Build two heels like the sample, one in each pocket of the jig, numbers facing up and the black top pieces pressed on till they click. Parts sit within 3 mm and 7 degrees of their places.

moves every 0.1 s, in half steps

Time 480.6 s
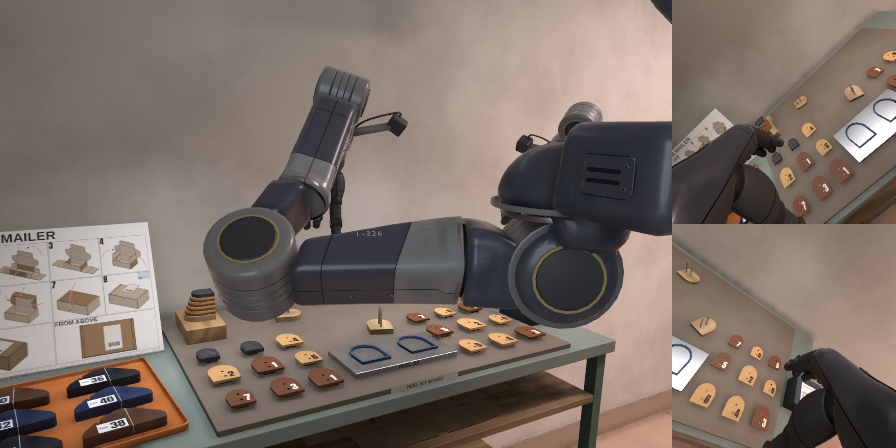C510 R599549529500600500465500594096t515488623i521606624m504606625r487607622l472604602e674539489 L495541469500600500535500406096t515512623i521394624m504394625r487393622l472396602e480535385

R501498498 L501498498
R501492498 L501492498
R501480498e497482501 L504478498e501480503
R502464497e500464500 L504464498e501464503
R502456497e500456500 L502456497e501458503
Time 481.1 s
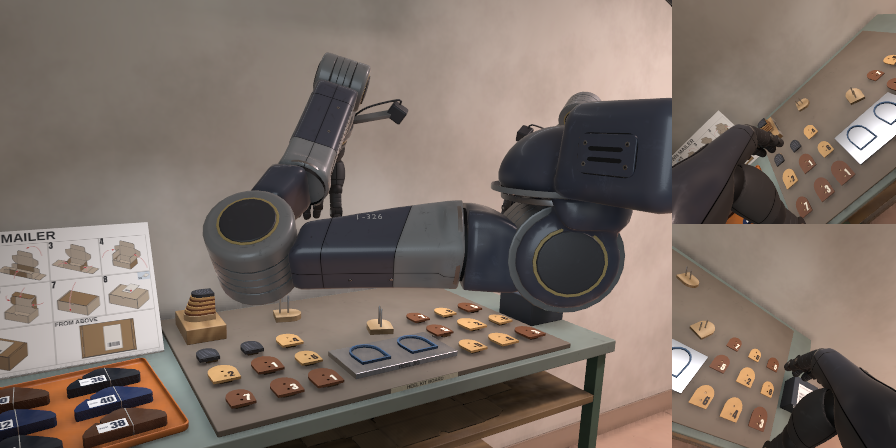C510 R599543529500600500465500594096t515488623i521606624m504606625r487607622l472604602e674534489 L496536469500600500535500406096t515512623i521394624m504394625r487393622l472396602e480530385

R504458498e500460500 L502458497e501460503
R503468499e500468500 L501468498e500466500
R501486498 L503484499
L503496499
hold
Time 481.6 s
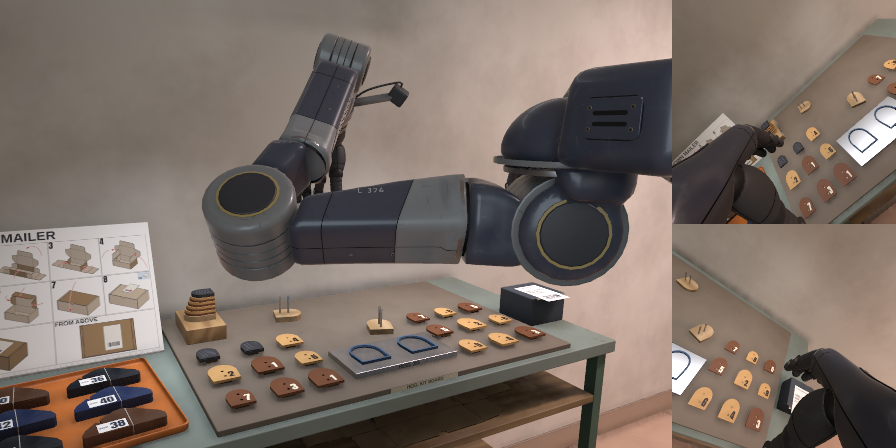C510 R599539529500600500465500594096t515488623i521606624m504606625r487607622l472604602e674528489 L496531469500600500535499406096t515512623i521394624m504394625r487393622l472396602e480524385

hold
hold
hold
B506502498
B516505494
B527508490
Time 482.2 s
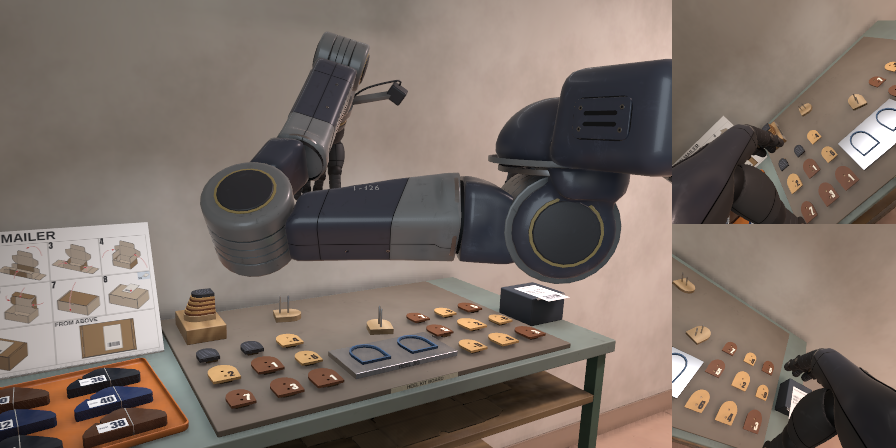C510 R599538532500600500467500594096t515488623i521606624m504606625r487607622l472604602e673528491 L495530473500600500534500406096t515512623i521394624m504394625r487393622l472396602e478524388

R495504508 B536511487
B543514484
B548515482
L500498496 B550515482
B548515482
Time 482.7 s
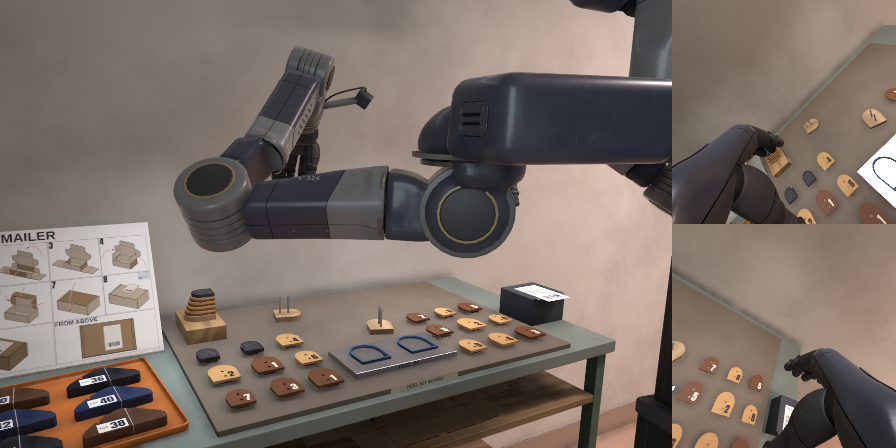C510 R592538554500600500472500596096t515488623i521606624m504606625r487607622l472604602e665528506 L484531502500600499528499404096t515512623i521394624m504394625r487393622l472396602e464524416

B543513483
B537511486
B529509490
B519506493
hold
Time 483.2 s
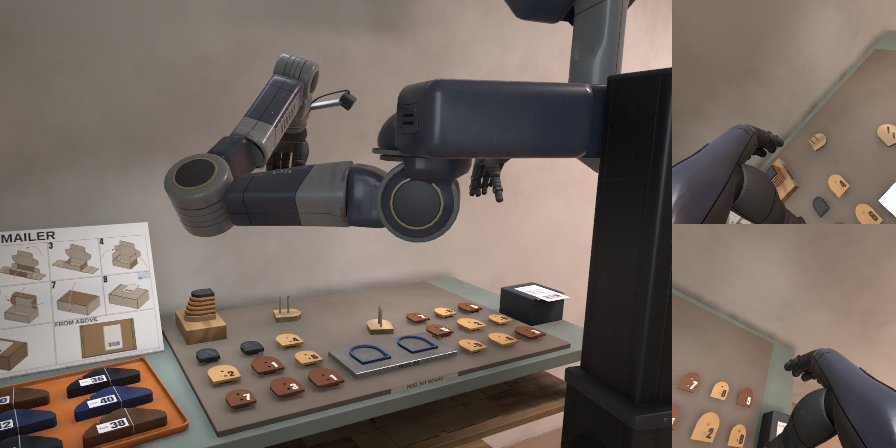C510 R589539569500600499477501597096t515488623i521606624m504606625r487607622l472604602e659528519 L479531521500600499523499403096t515512623i521394624m504394625r487393622l472396602e455524438

hold
hold
hold
hold
hold
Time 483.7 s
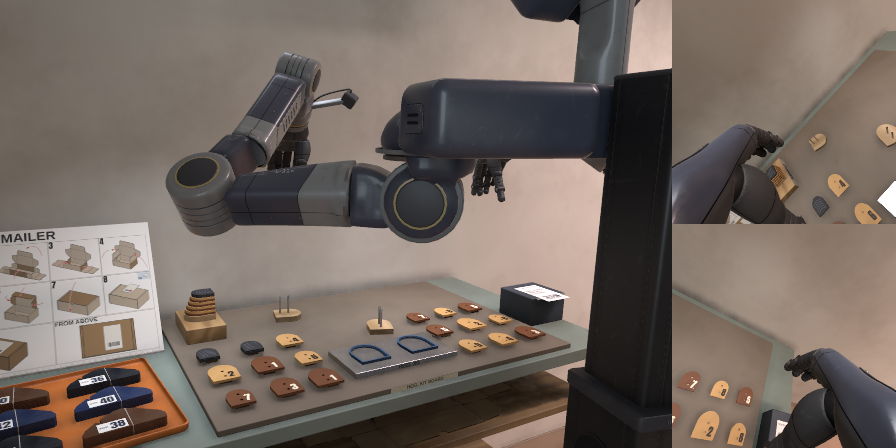C510 R590538568500600500477500597096t515488623i521606624m504606625r487607622l472604602e659528519 L480530520500600500524500403096t515512623i521394624m504394625r487393622l472396602e455524438

hold
hold
hold
hold
hold
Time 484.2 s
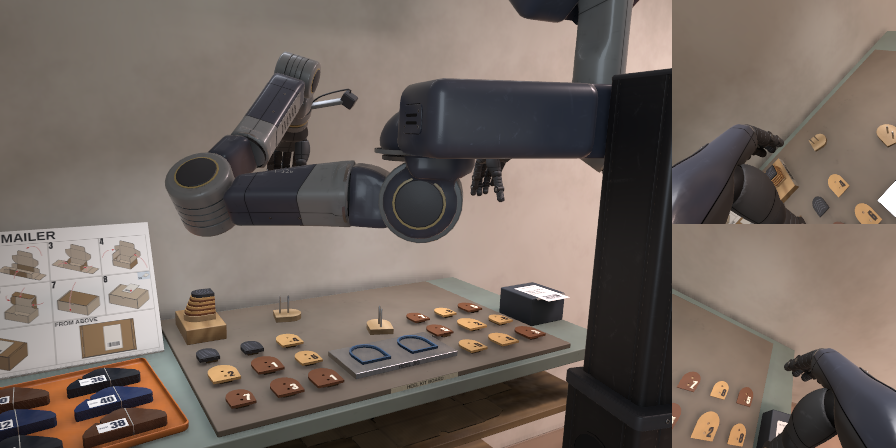C510 R590538568500600500477500597096t515488623i521606624m504606625r487607622l472604602e659528519 L480530520500600500524500403096t515512623i521394624m504394625r487393622l472396602e455524438

Lr500502500
Li501500500m501500500r500520501l501508504
Li502500500r501551487l503537506
Li502500500m502500500r502561457l507561486
Lr502540448l506552460
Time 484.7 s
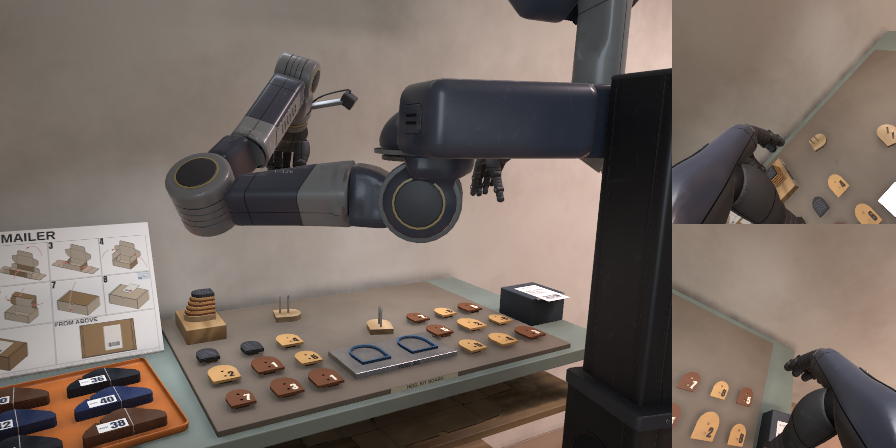C510 R590538568500600500476500597096t515488623i521606624m504606625r487607622l472604602e659528519 L480530520500600500524500403096t515512623i523395624m506394625r489456592l477450599e455524438

Lr502513464l504525456
Lr501501488l500503475
Lr500500498l500500492
Lr500500496l500499496
Rr500499500 Lr500500498l501500498
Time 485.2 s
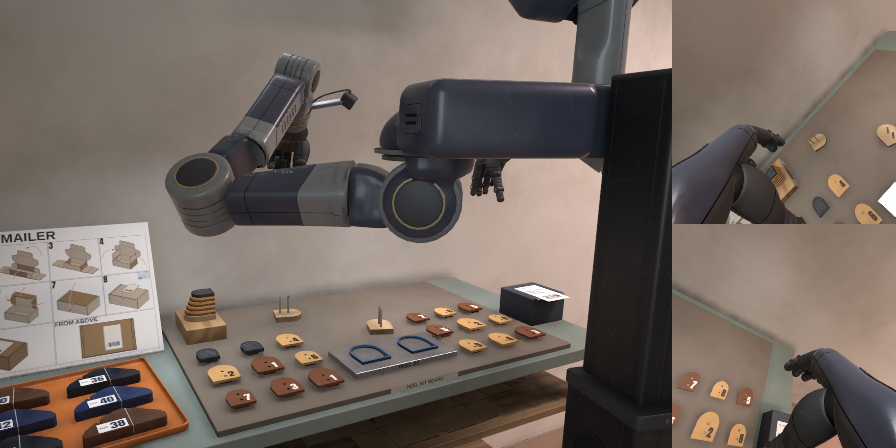C510 R590538568500600500476500597096t515488623i521606624m504606625r487607622l472604602e659528519 L480530520500600500524500403096t515512623i523394624m506394625r490460567l479461561e455524438

Ri501500500m501500500r500480501l501492504 Lr500500498l501500498
Ri502500500m502500500r501448487l503463506 Ll500500499
Ri502500500r502438457l507439486
Rr502460448l506448460
Rr502488463l504475456
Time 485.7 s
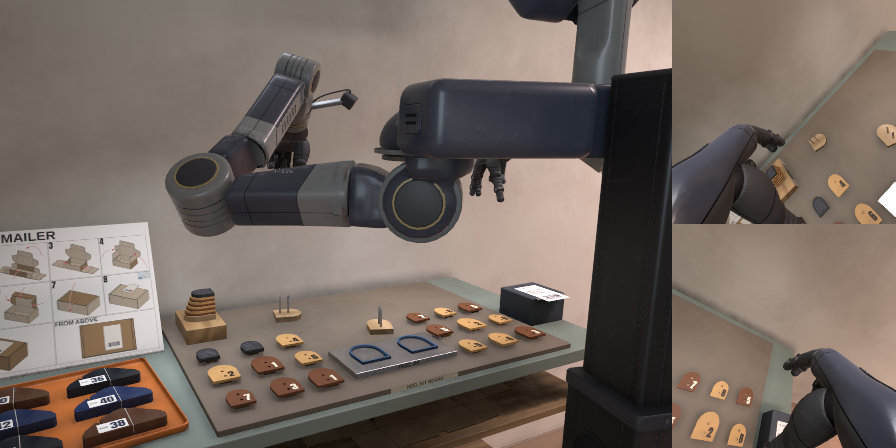C510 R590538568500600500477500597096t515488623i523606624m506606625r490540575l479538578e659528519 L480530520500600500524500403096t515512623i523394624m506394625r490460567l479461560e455524438

Rr501499488l500497472
Rr500500498l500500492
R501502498r500500498l501500498 L502500496
R502510496500498500500r500500498l501500498 L496510489500498500500
R504524493500494500500r500500498l500501498 L489524481500496500500
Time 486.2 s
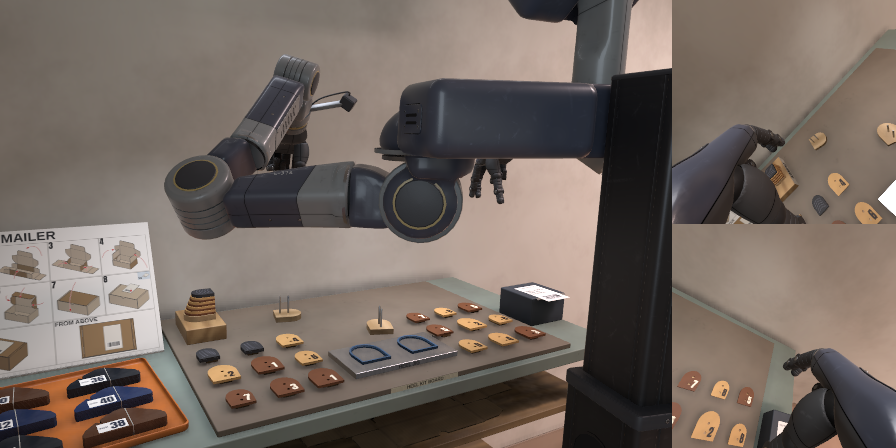C510 R590540568500600500475500597096t515488623i523606624m506606625r490540568l479538561e660529519 L479532519500600500524499403096t515512623i523394624m506394625r490460567l479461560e455525438

R507546490502490501500r500500498 L479546467502492501500
R511566488502486501500 L471566452502488501500
R511582483502482501500e532562471 L466576443502486501500e506564425
R511590483502480501500e533564465 L463580441502484501500e514566420
R510586485502480501500e528564463 L461584440500484500500e523570418
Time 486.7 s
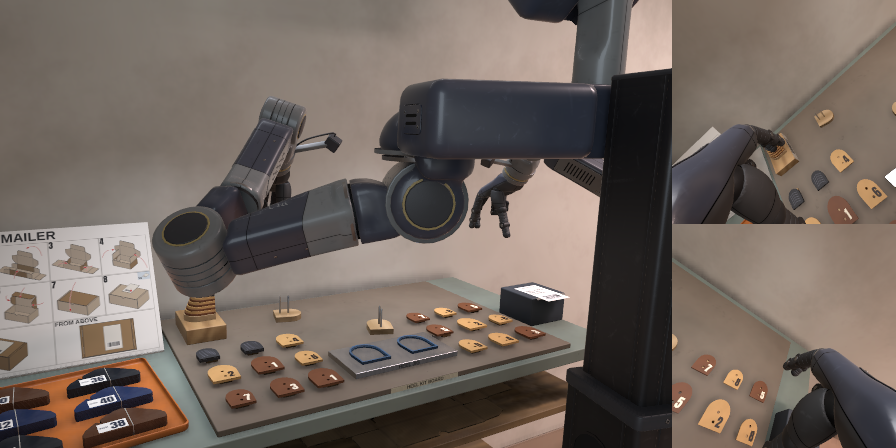C510 R592561564500600501461499592096t515488623i523606624m506606625r490540566l479539560e667543512 L470552506500600501536501407096t515512623i523394624m506394625r490460567l479461560e456540420

R511576488502482501500e520556465 L463584441500486500500
R507556490502488501500e513540473 L463580444502486501500
R506534492500492500500 L468572448502488501500
R504514496 L476552459499490502500
L486532475499494502500
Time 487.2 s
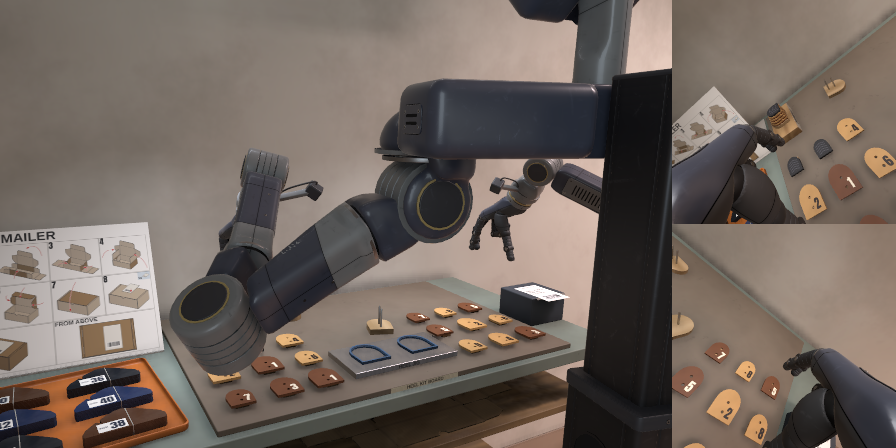C510 R593571563499600502453498588096t515488623i523606624m506606625r490540566l479539560e670552506 L461570493499600502546502411096t515512623i523394624m506394625r490460567l479461560e467558401

L495514488
hold
R501498498
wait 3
L502498496
R504498497
hold
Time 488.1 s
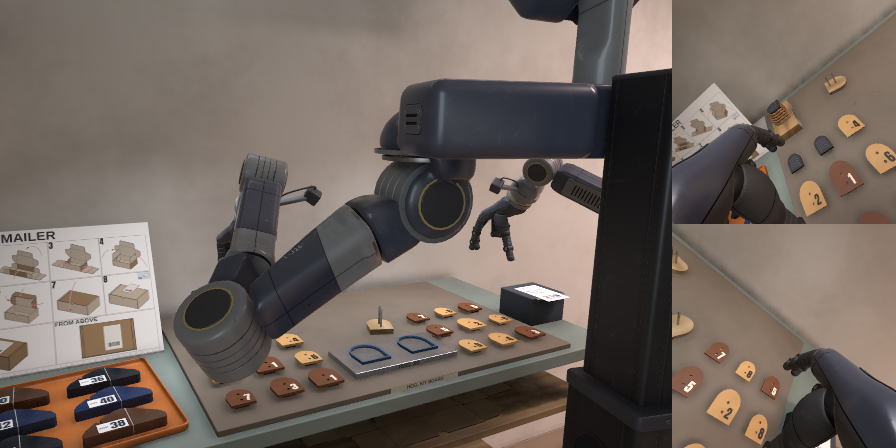C510 R593571563499600502453498588096t515488623i523606624m506606625r490540566l479539560e670552506 L461571492499600502547502412096t515512623i523394624m506394625r490460567l479461560e468559400

hold
hold
R490504497500502500500t500505501i500492501m500495500 L504508502t500492501i500508501m500508500
R474510498500504500500 L504522504t500488501m500512500
R448522496500508500500t500505501i501493500m500495500 L508542511t500493501i501507501m500511500
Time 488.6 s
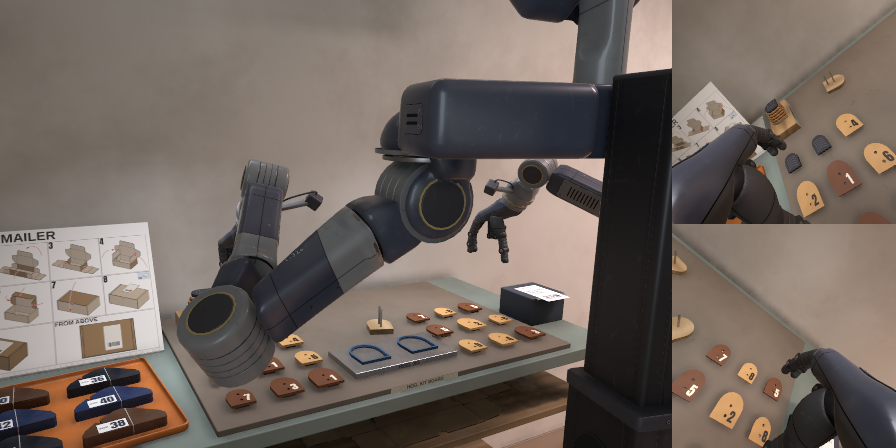C510 R589573563500600501455498589092t515492624i523598625m506602625r490540566l479539560e669553507 L461575493499600502547502412085t515503624i523402625m506403625r490460567l479461560e469561400

R428530495502512501500t500505500m500495500 L510558516t500495500i501505500m500505500e520530501
R414536493502514501500t500503500m501500500 L510574521t500496500i500503500m500501500r500500499l500500499e526534502
R408538492500514500500t500507501i500497501m500497500r500501499l500500499 L511584523t500488501i499505501m500503500r500500498l501499498e531540505
R405540493500514500500t500501500i500501500m500497500r500501500 L514586525t499500500i500501500m500501500r500499500l501500500e532542507
R405540493502516501500m500497500 L515584523t500503500e531540509
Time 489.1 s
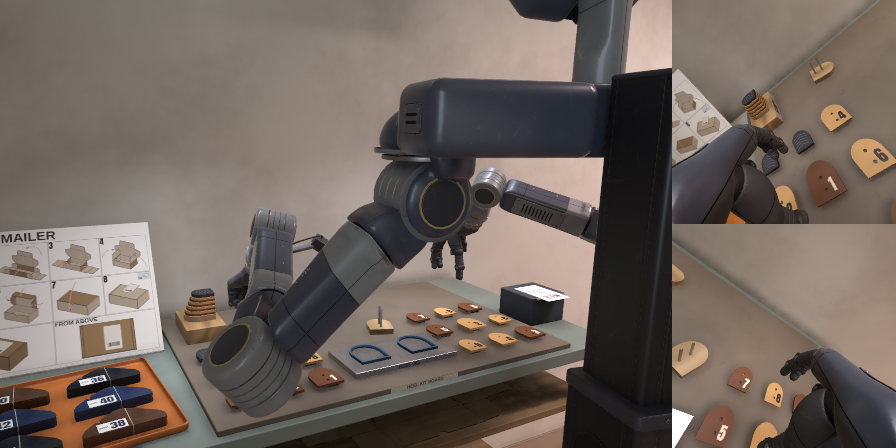C510 R565583561500600501467499594083t515498625i524595625m506597625r490540566l478539559e650554515 L464596499499600501547502412073t515496625i523408626m506408625r490460566l479461559e476570401

R405538493502516501500 L514578521m500499500r500500501l500500501e529534508
R405538493502514501500 L512566517
R407538493502514501500e405496506 L509546513
R408538492501516503500e403494501 L507528508
R413536494501514503500e407494493 L505512503
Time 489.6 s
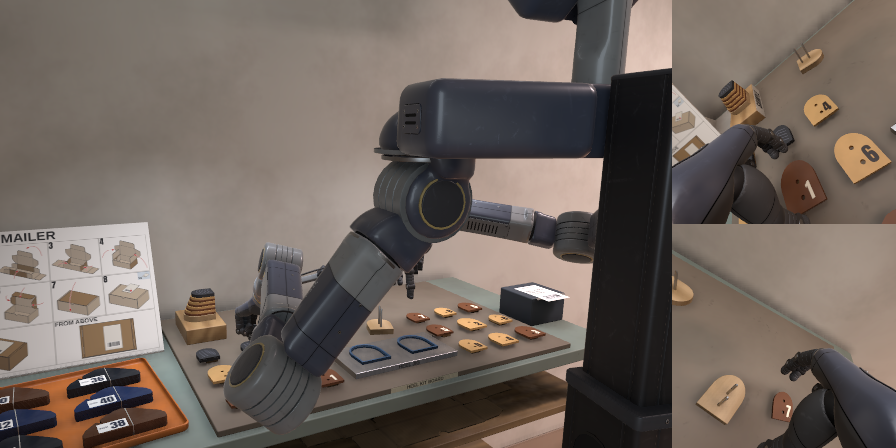C510 R539594560500600502481498598084t515497624i524597625m506597625r490541566l478539559e624554518 L467610504499600502547502411077t515500625i524407626m506407625r490460566l479461560e482577403

R422532494502512501500e412494487
R445522494502510501500e435492487
R469512495
R487504498
R498500499 L503498499
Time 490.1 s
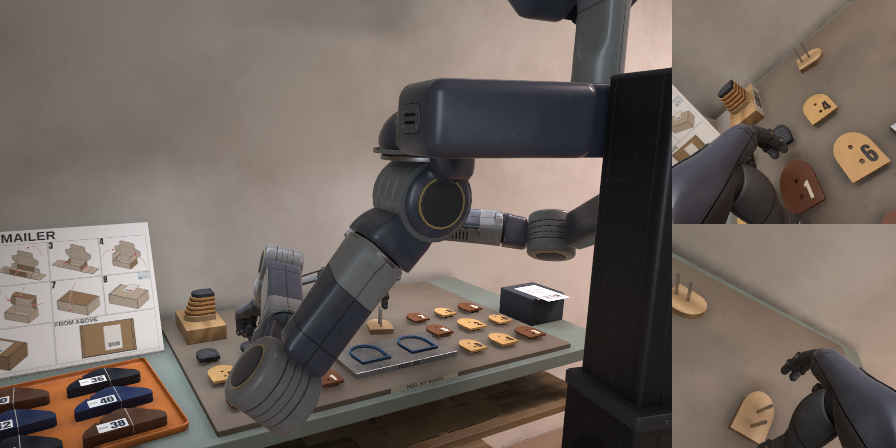C510 R527599559500600502487498599084t515497624i524597625m506597625r490541566l478539559e609552515 L467610503499600502547502412077t515500625i524407626m506407625r490460566l479461560e483577402

hold
R503498499500502500500
hold
hold
R504508497
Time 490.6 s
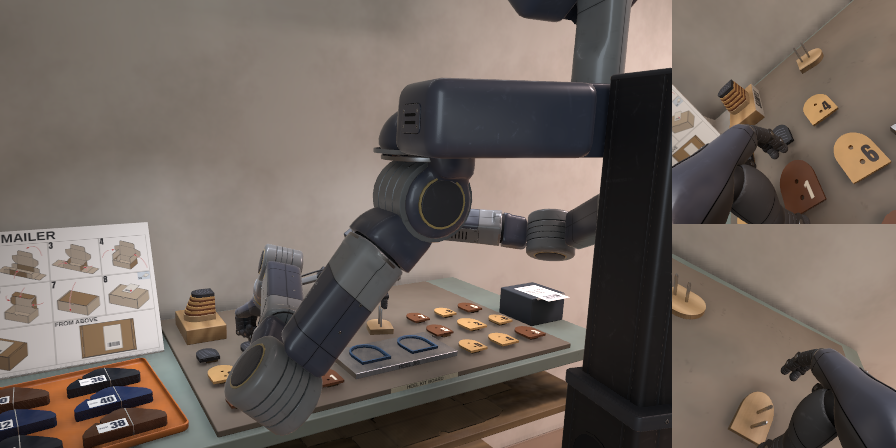C510 R527599559500600502488498599084t515497624i524597625m506597625r490541566l478539559e609552515 L466610504499600502547502412077t515500625i524407626m506407625r490460566l479461560e483577402

R504520497
R503540499
R501554498
R503554499
R504544497t500505500i500494500m500496500
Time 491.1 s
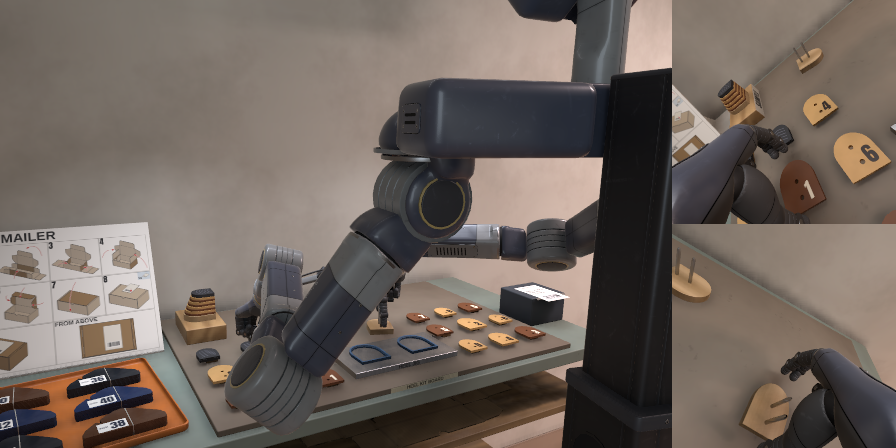C510 R527611559500600502488498599084t515497624i524596625m506596625r490541566l478539559e608557513 L466610504499600502547502412077t515500625i524407626m506407625r490460566l479461560e483577403

R504532497t500506500m500495500
R503522499t500505500i500494500m500495500
R503510499t500505500i500493500m500495500
Rt500505500i500493500m500495500
Rt500505500i500494500m500495500
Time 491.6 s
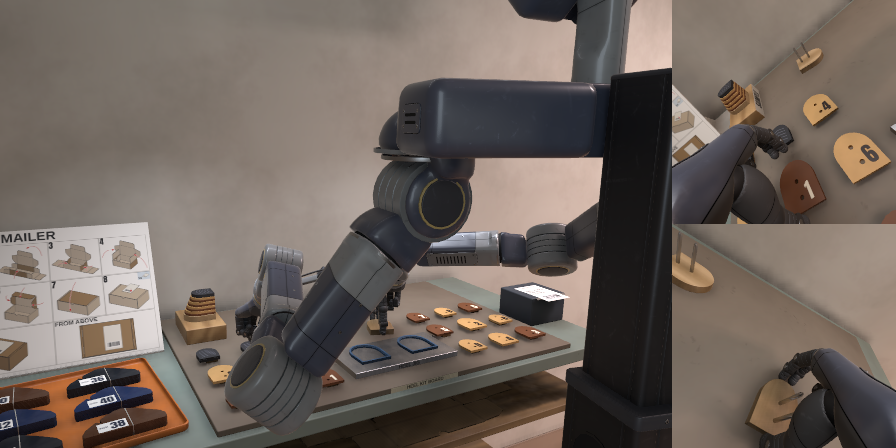C510 R527616559500600502488498599066t515506624i524586625m506588625r490541566l478539559e608559511 L466610504499600502547502412077t515500625i524407626m506407625r490460566l479461560e483577403

Rt500505500i500499500m500495500
Rt499500500m500495500
Rt500501500i499499500m500499500
Rt500509500i499494500m500497499r500500499
Rt501519499i499491500m500494499r500500497l501500498
Rt501525498i499488500m500490499
R501496498m500490499r500500497l501501497
